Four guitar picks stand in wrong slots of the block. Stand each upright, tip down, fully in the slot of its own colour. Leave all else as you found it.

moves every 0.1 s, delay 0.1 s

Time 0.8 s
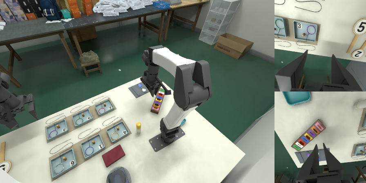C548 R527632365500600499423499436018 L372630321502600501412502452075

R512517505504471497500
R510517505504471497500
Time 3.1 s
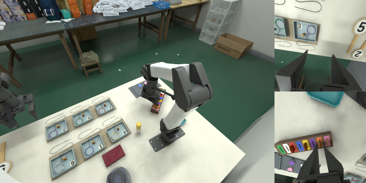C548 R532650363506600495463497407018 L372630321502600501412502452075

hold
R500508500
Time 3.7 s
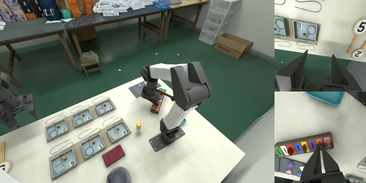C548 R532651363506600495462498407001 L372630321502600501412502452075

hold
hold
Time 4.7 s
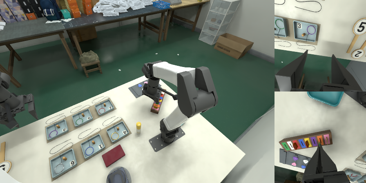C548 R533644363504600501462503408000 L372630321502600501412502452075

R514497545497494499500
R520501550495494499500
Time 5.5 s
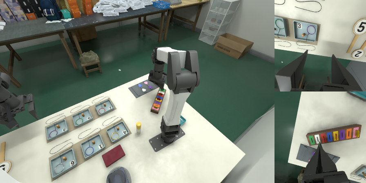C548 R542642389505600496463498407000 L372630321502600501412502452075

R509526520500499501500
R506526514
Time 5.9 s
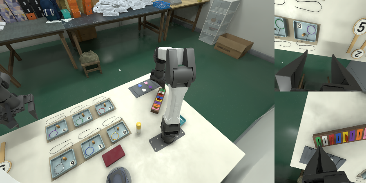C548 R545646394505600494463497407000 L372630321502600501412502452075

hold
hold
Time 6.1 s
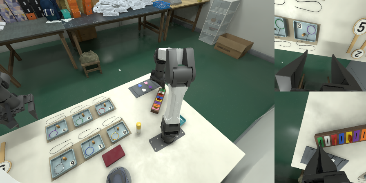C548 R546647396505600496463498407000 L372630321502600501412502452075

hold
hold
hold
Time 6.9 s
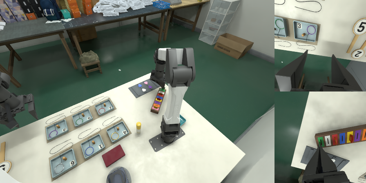C548 R545648396504600496463498407000 L372630321502600501412502452075

R495510499496500503500
R497512498
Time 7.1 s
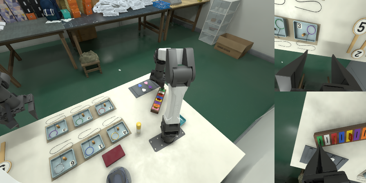C548 R544648396501600496463497407000 L372630321502600501412502452075

R500517499497501501500
R503519500499502501500
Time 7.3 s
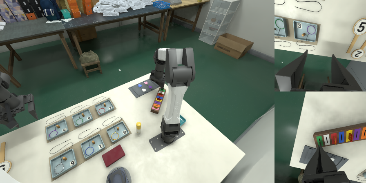C548 R544649396501600495463496407000 L372630321502600501412502452075

R503520499
R503520498498502501500
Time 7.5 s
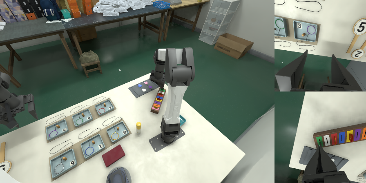C548 R544649396501600495463496407000 L372630321502600501412502452075

hold
R501513499
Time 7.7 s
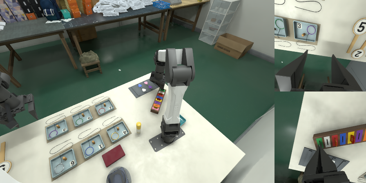C548 R545651395501600495462496407000 L372630321502600501412502452075

hold
hold
R501512499498501501518
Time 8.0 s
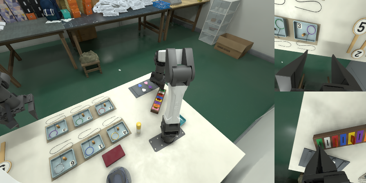C548 R545652395501600495462495408000 L372630321502600501412502452075

hold
hold
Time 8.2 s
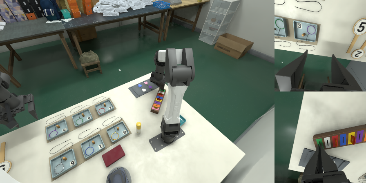C548 R545652395501600495462495408014 L372630321502600501412502452075

hold
hold
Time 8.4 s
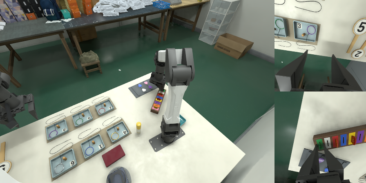C548 R545652395501600494462495408018 L372630321502600501412502452075

hold
R500491495498500501500
R500472491498500500500
R499459489499501498500
R498451488501501497500
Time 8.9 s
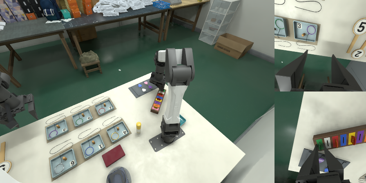C548 R545652395501600493462494408018 L372630321502600501412502452075

R494459482503502495500
R492475473
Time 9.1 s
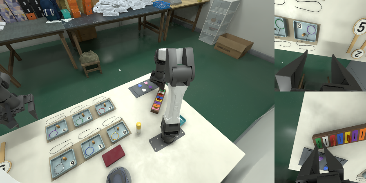C548 R544647394502600492462494408018 L372630321502600501412502452075

R488493473503501495500
R489508476503500496500
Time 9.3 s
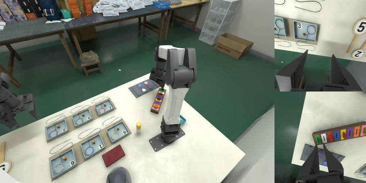C548 R543642393503600496462497408018 L372630321502600501412502452075

R493512483
R496510493504500497500
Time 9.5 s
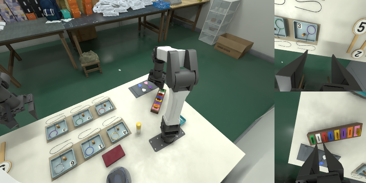C548 R541642387504600494463496407018 L372630321502600501412502452075

hold
hold
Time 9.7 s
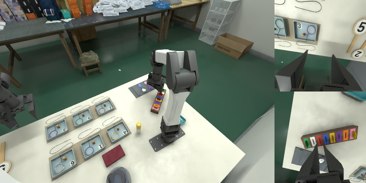C548 R540645384505600492463495407018 L372630321502600501412502452075

R500498505
hold
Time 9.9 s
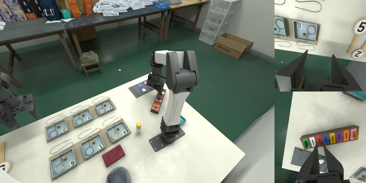C548 R540646384506600493463496407018 L372630321502600501412502452075

hold
hold
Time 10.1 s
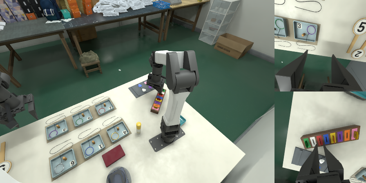C548 R540646385506600494463496407018 L372630321502600501412502452075

hold
R501506503502501500500
R501516504501501500500
R502522503501502500500
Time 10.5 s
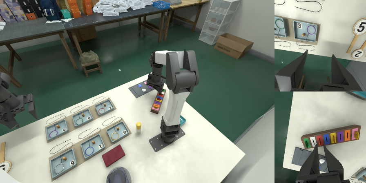C548 R540646385506600494463497407018 L372630321502600501412502452075

R503524502500502500500
R503522500499502500500
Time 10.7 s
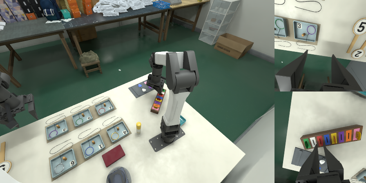C548 R540648385505600495462497407018 L372630321502600501412502452075

R503517499498502500500
hold
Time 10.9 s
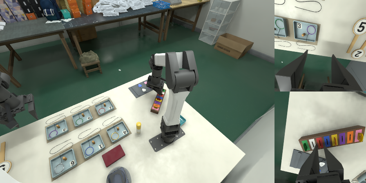C548 R540650385506600494462496407018 L372630321502600501412502452075

hold
R502509499
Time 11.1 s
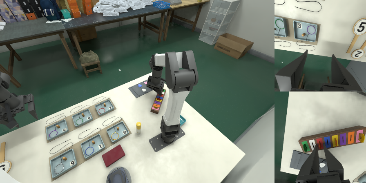C548 R541651385505600494462496408018 L372630321502600501412502452075

R502509499499501500482
hold
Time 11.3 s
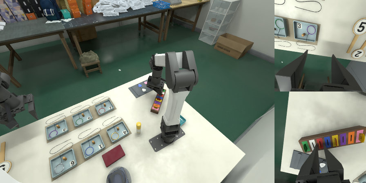C548 R541651385505600494462496408016 L372630321502600501412502452075

hold
hold
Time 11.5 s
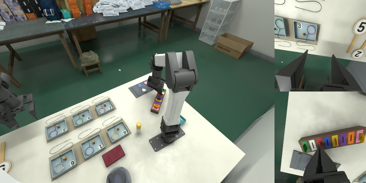C548 R541651385505600494462496408001 L372630321502600501412502452075

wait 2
R501497499503501500500
R501485498506501501500
R501470494505502501500
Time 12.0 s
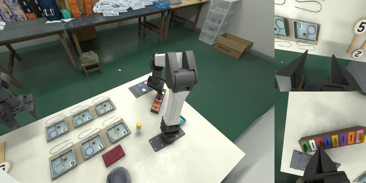C548 R541651385506600494462496408000 L372630321502600501412502452075

R501458488502502500500
R498460480
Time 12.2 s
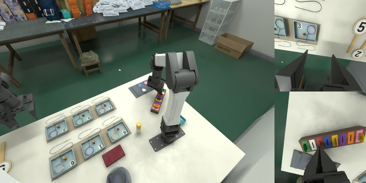C548 R540650385505600496462498408000 L372630321502600501412502452075

R493470475
R488483471501503500500
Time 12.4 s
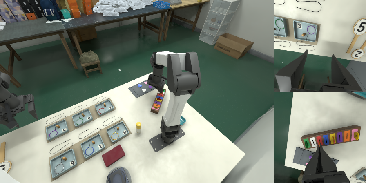C548 R540644383505600497462500408001 L372630321502600501412502452075

R482492470504503501500
R481498463504503501500
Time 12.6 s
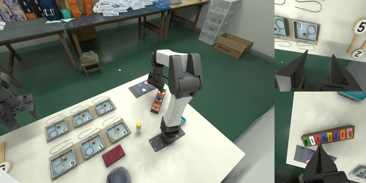C548 R539641381505600498461500408001 L372630321502600501412502452075

R482501460504503501500
R482503465504502501500
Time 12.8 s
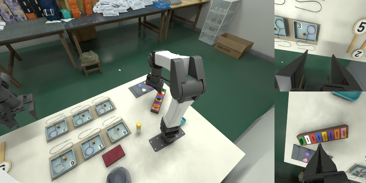C548 R536641376504600500462501408000 L372630321502600501412502452075

R484506472505502502500
R487512482504501501500
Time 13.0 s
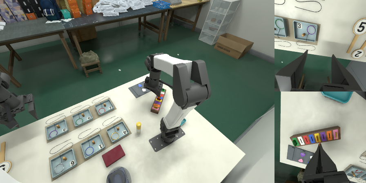C548 R534641370504600501462502407000 L372630321502600501412502452075

R491518489
R494519493502501500500
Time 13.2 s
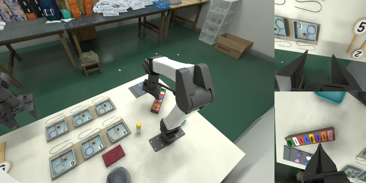C548 R532642366504600501463502407000 L372630321502600501412502452075

R497516496501501500500
R498510499
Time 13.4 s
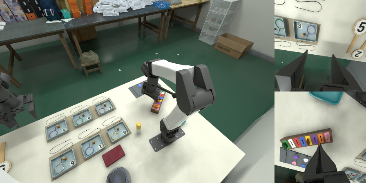C548 R531645364504600500463502407000 L372630321502600501412502452075

hold
R498504502502500500500
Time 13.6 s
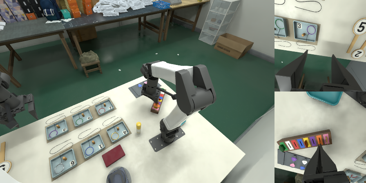C548 R531646363505600499463501407000 L372630321502600501412502452075

hold
hold
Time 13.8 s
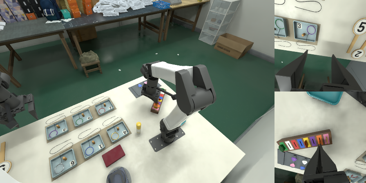C548 R531647363504600500463502407000 L372630321502600501412502452075

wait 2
R502504501500500497500
R505505501499500495500
R505506501498500495500
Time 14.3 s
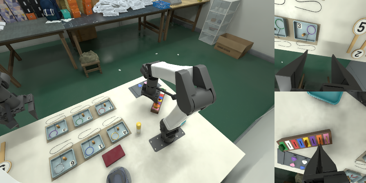C548 R531647363504600500463502407000 L372630321502600501412502452075

R505507500497501495500
R504508499497501495500
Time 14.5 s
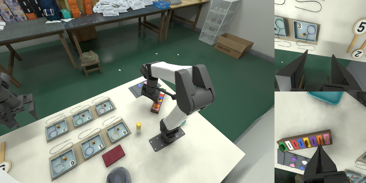C548 R531647363506600499463501407000 L372630321502600501412502452075

R503509499497501496500
R501513500498500497500
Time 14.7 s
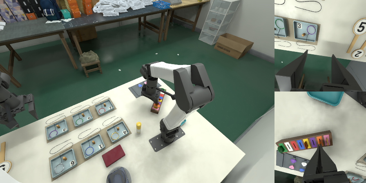C548 R532648363507600497463500407000 L372630321502600501412502452075

R499518502500500499500
R499519500500500499500
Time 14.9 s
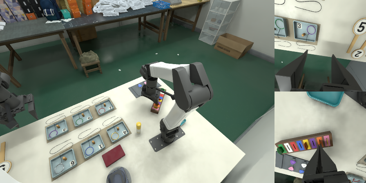C548 R532648363508600496463500407000 L372630321502600501412502452075

R500517499499500499500
hold
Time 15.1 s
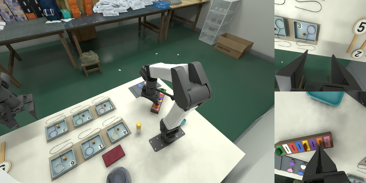C548 R532651363508600496463499407000 L372630321502600501412502452075

hold
hold
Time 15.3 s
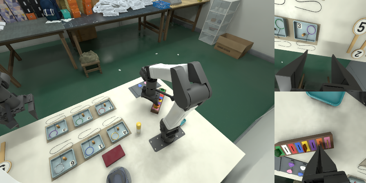C548 R532651363508600496463499407000 L372630321502600501412502452075

R500510499499501499518
hold
hold
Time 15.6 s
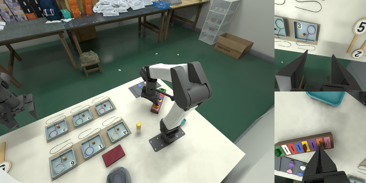C548 R532651363508600496463499407000 L372630321502600501412502452075

hold
hold
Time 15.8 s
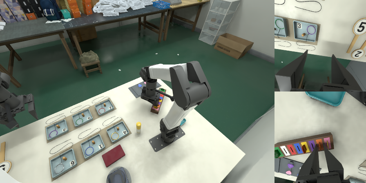C548 R532652363509599495463499407018 L372630321502600501412502452075

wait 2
R502488496
R503471494499500500500
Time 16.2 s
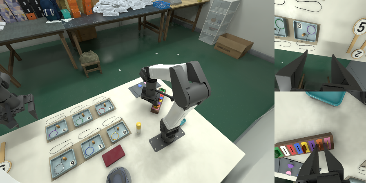C548 R532652363509600495463499407018 L372630321502600501412502452075

R504460497499499501500
R503455506499497504500
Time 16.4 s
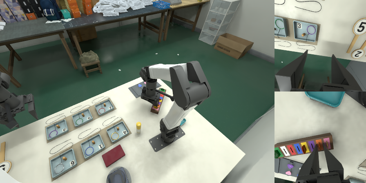C548 R533651362509599494463498407018 L372630321502600501412502452075

R505468518498496504500
R509488526496496504500
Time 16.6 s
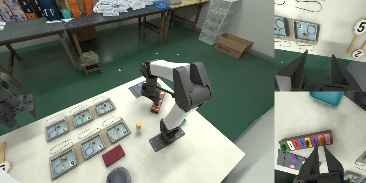C548 R532644364508600497463500407018 L372630321502600501412502452075

R509505533497497504500
R506517536498497504500
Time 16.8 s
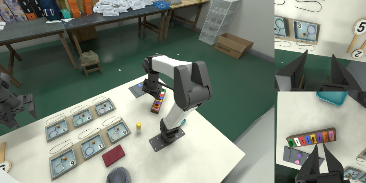C548 R534641369506600497463499407018 L372630321502600501412502452075

R504520526499499504500
R500518515500499503500
